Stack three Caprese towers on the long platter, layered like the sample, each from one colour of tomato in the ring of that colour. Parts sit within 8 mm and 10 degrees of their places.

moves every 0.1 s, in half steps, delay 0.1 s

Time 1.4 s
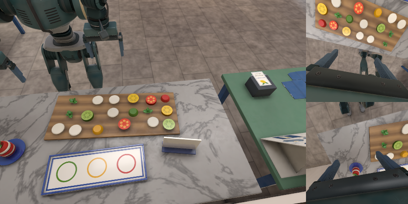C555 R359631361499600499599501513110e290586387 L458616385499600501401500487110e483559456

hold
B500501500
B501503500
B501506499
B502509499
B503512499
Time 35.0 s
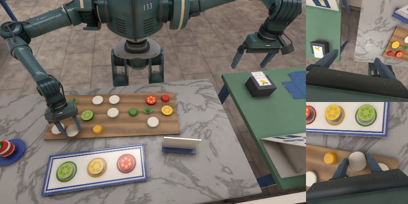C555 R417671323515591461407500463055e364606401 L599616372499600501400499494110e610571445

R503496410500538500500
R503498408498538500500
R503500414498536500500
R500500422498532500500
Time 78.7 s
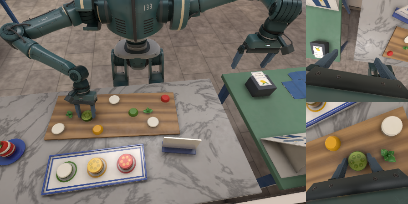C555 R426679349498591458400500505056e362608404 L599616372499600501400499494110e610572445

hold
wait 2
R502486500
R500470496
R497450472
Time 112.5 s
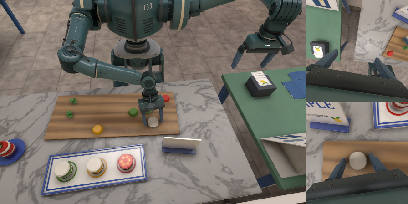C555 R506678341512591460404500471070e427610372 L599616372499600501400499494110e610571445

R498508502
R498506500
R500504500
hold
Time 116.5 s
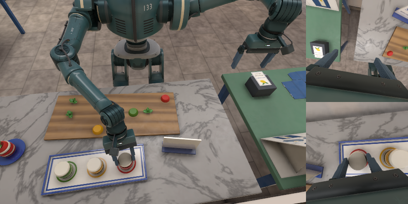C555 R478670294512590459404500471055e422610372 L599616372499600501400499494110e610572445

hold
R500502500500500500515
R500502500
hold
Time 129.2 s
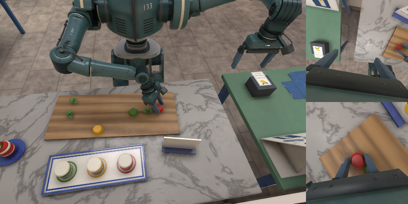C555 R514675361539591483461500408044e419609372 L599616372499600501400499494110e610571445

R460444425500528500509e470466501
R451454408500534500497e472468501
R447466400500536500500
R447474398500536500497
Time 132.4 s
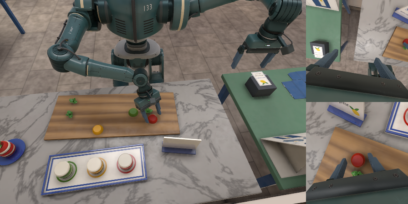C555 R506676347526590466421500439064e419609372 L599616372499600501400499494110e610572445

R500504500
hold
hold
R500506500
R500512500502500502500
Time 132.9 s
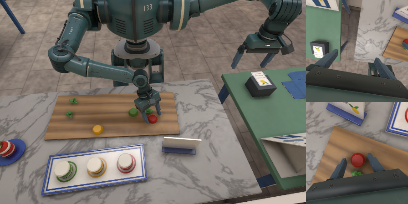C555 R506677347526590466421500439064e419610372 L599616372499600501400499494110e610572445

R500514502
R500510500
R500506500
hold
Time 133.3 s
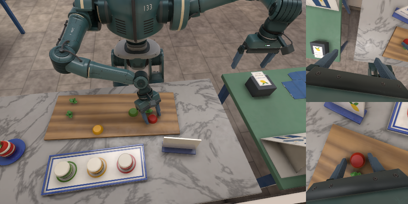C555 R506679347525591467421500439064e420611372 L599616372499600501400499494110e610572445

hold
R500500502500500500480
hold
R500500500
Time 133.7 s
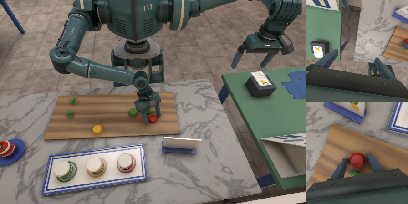C555 R506679347525591467421500439052e420611372 L599616372499600501400499494110e610572445

hold
hold
hold
hold
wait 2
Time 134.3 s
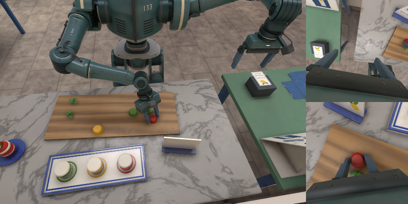C555 R506679347525591467421500439044e420611372 L599616372499600501400499494110e610572445

hold
R500486500
R500468498
R496438492500502500497e492460498
R491418482500504500496e488448498
R476426451500508500509
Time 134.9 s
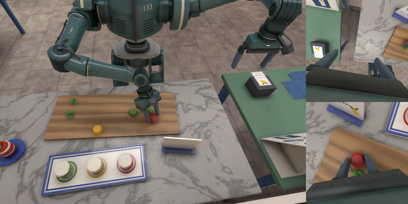C555 R506670346525591466420500440043e418604372 L599616371499600501400499494110e610572445

R459454421500514500497
R447476400500516500500
R445488398500516500500
R455496417500514500500
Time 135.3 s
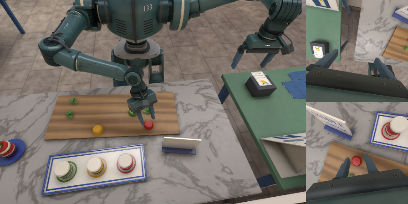C555 R496661327521591464414500449042e414602372 L599616371499600501400499494110e610572445

R475500457
R494500488498502500497
hold
R500500500500500500497
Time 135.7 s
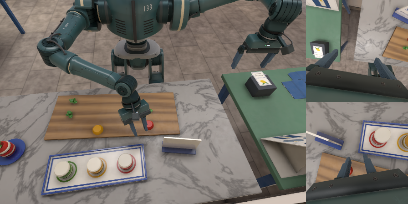C555 R493661321520591463412500452037e414602372 L599616372499600501400499494110e610572445

hold
R500500500500500500497
R500500502500500500530
R504502510
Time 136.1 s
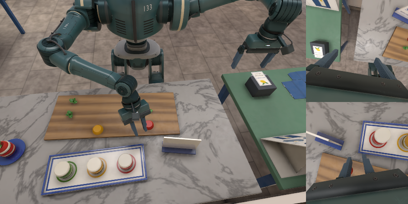C555 R493661321520591463412500452031e414602372 L599616372499600501400499494110e610572445

R509502520
R523506541500502500500
R532512561500504500500
R536528569500504500500
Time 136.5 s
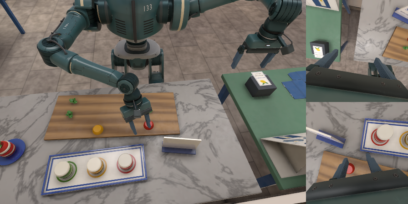C555 R496662327520591463412500452062e415602372 L599616371499600501400499494110e610572445

R532544561
R521548539500502500500
R507538518
R502520504
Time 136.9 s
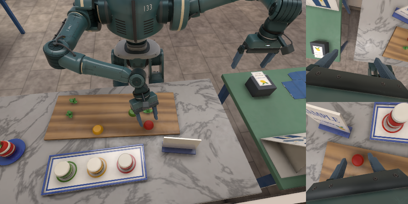C555 R501670338519591462411500454064e418606372 L600616372499600501400499494110e610572445

hold
hold
hold
R500486500
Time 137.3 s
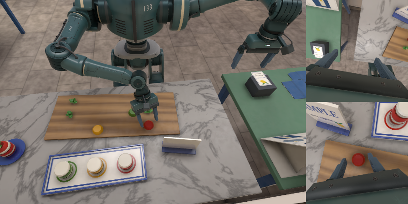C555 R501672338520591463411500454064e418607372 L599616372499600501400499494110e610572445

R500472500
R500476500
R500494502500500502500
R500524502
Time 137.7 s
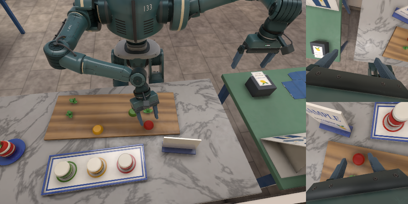C555 R501668338519591462411500454064e418605372 L599616372499600501400499494110e610572445

R500548502
R500548502
R500532500
hold
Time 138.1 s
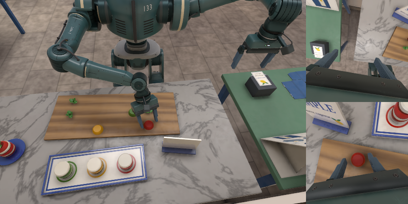C555 R501676338519591462411500454064e419610372 L599616371499600501400499494110e610572445

R500504500
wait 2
R500506500
R500512500500500498500
R500514502
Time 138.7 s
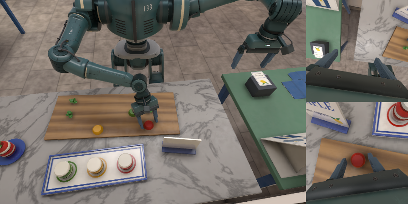C555 R501678338519591462411500454064e419611372 L599616372499600501400499494110e610572445

R500510500
R500506500
hold
hold
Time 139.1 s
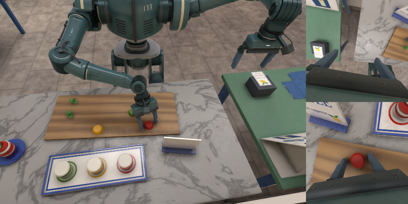C555 R501679338520591462411500454064e419611372 L599616372499600501400499494110e610572445

R500500500500500500480
hold
hold
hold
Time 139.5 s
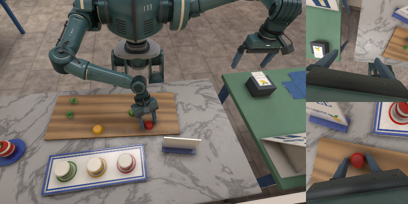C555 R501679338520591462411500454048e419611372 L599616372499600501400499494110e610572445

hold
hold
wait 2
R500488500
R500474500
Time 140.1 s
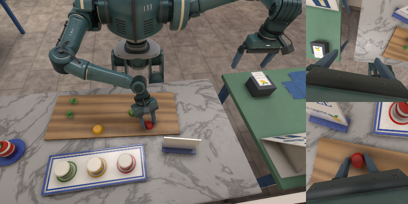C555 R501679338520591462411500454044e419611372 L599616372499600501400499494110e610572445

R498448496e494464498
R494430490
R481428465500502500497
R470442441500504500496
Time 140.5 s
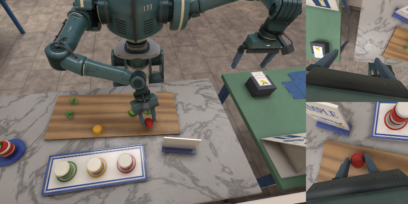C555 R501668337520590462411500454044e417604372 L600616372499600501400499494110e610572445

R459464421500506500509
R455484413500506502497
R453494408500506500496
R455496411498506500500
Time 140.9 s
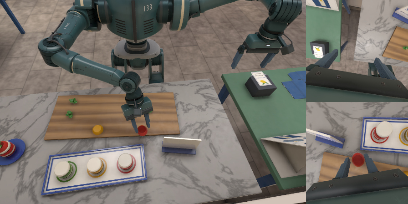C555 R492661320518591462409500458039e414603372 L599616372499600501400499494110e610572445

R457498419498506500497
R474498451
R491500482500500500497
hold
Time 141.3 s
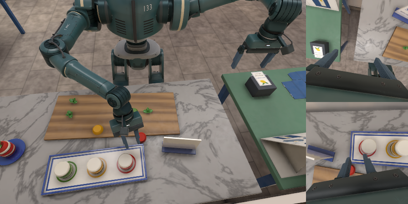C555 R485661307517591461408500460033e415604372 L599616371499600501400499494110e610572445

R502500500498500500497
hold
R500500500500502500497
hold
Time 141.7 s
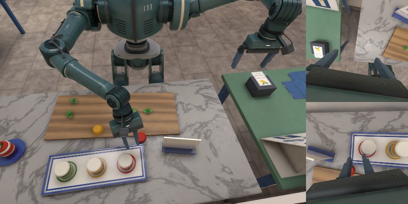C555 R485661307517590461408500460027e415604372 L599616372499600501400499494110e610572445

R500500500500500500497
hold
R500500500500500500497
hold
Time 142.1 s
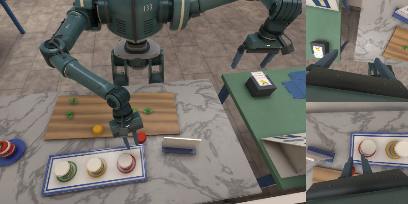C555 R485661307517591461408500461021e415604372 L599616372499600501400499494110e610572445

R500500500500500500497
R500500500
R500500500500500500497
hold
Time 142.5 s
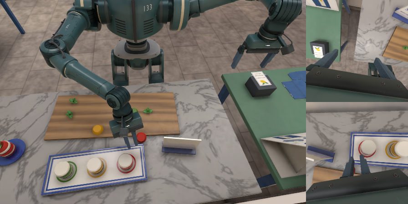C555 R485661307517591461408500461015e415604372 L599616372499600501400499494110e610572445

R500500500500500500497
hold
R500500500500500500497
hold
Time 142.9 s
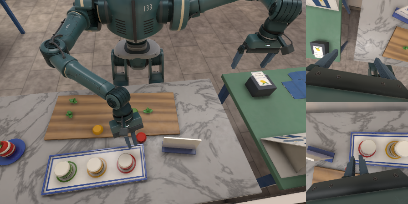C555 R485661307517591461408500461008e415604372 L599616372499600501400499494110e610572445

R500500500500500500497
hold
R500500502500500500540
R502502506504504502540
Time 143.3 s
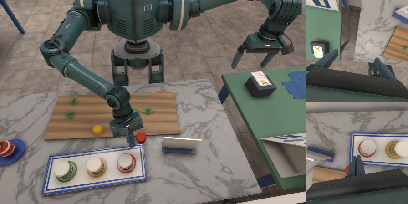C555 R485661307517591461408500461001e415604372 L599616372499600501400499494110e610572445

R506506510508508502540
R511512520514514504540
R513518530520520507540
R517522537524522509532
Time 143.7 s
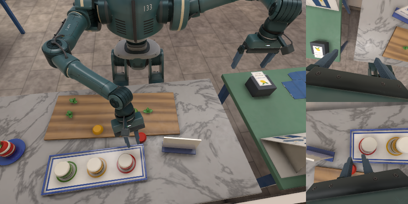C555 R487662310512594467405500468036e420604371 L599616372499600501400499494110e610572445

R519524539526524507500
R519528539526524505500
R517532535524524505500
R513536528520520505500
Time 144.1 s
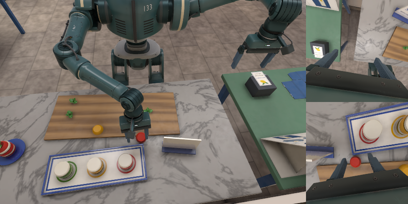C555 R490668318503598483401500485064e430607372 L599616372499600501400499494110e610572445

R511536522514514502500
R506530514508508500500
R504520508506504500500
R500510502
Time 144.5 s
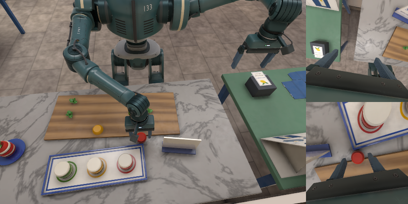C555 R492675322500600492400500494064e434610372 L599616372499600501400499494110e610572445

hold
R500500500
hold
R500502500
R500510500
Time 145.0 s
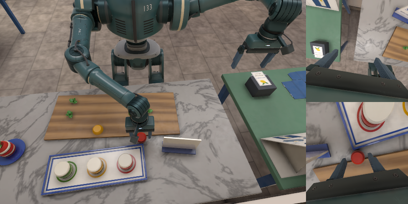C555 R492675322500600493400500494064e434610372 L599616372499600501400499494110e610572445

R500520502
R500524502
R500524500
R500518500
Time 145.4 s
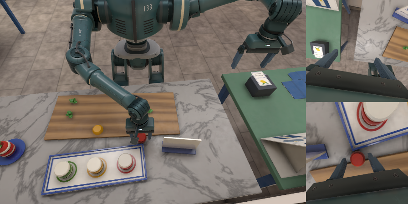C555 R492680322500600493400500494064e434613373 L599616372499600501400499494110e610572445

R500512500
R500506500
hold
hold
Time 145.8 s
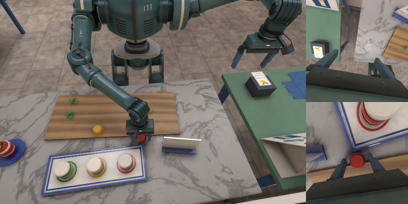C555 R492681322500600493400500494064e435614373 L599616372499600501400499494110e610572445

R500500500500502500480
hold
R500500500500500500500
hold
hold
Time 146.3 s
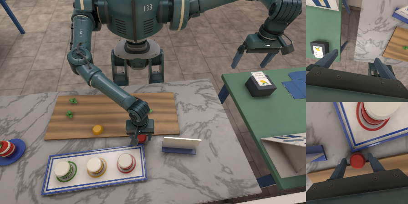C555 R492681322500600493400500495055e435614373 L599616372499600501400499494110e610572445

hold
hold
hold
hold
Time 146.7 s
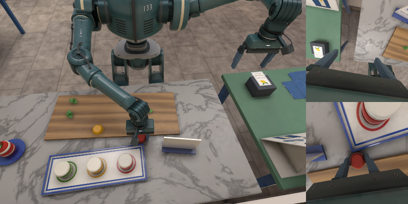C555 R492682322500600493400500495045e435614373 L599616372499600501400499494110e610572445

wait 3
R500498500500500500497
R500498500500500500496
R500500500500500500509
R500500500500500500497
R500500500500500500496
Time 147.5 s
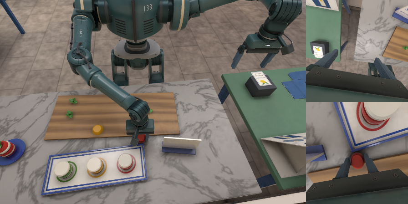C555 R492681322500600493400500495043e435614373 L599616372499600501400499494110e610572445

R500500500500500500509
R500500500500500500497
hold
hold
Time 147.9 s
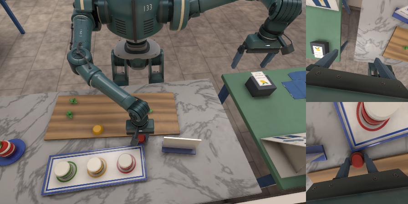C555 R492681322500600493400500495041e435614373 L599616372499600501400499494110e610572445

hold
R500498500
R500492500
R500488500
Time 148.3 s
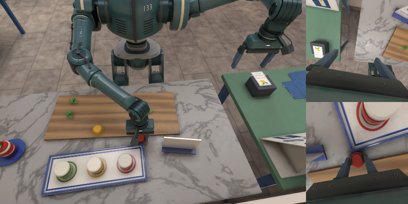C555 R492681322500600493400500495040e434613373 L599616371499600501400499494110e610572445

R500484500
R502486500
R502488500
hold
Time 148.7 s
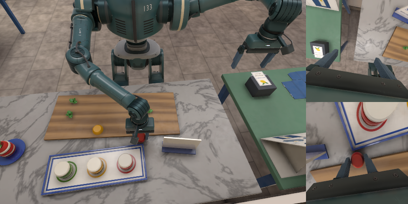C555 R492678322500600493400500495040e434612372 L599616372499600501400499494110e610572445

hold
hold
R500494500
R500486500
R500472500
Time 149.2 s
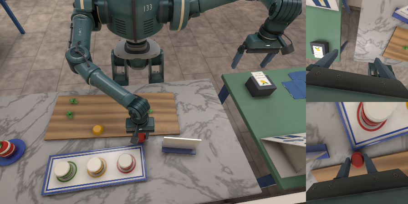C555 R492677322500600493400500495040e434611372 L599616371499600501400499494110e610572445

R498462496498498500500
R492452486492494498500
R485448472486492498500
R477456455480488497500
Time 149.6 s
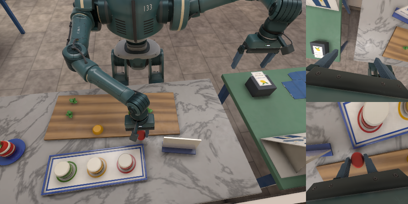C555 R491669320501599489400500492040e430606372 L600616372499600501400499494110e610572445

R474468445476482497500
R472480439472480497500
R472486439472482495500
R476490447474484493500
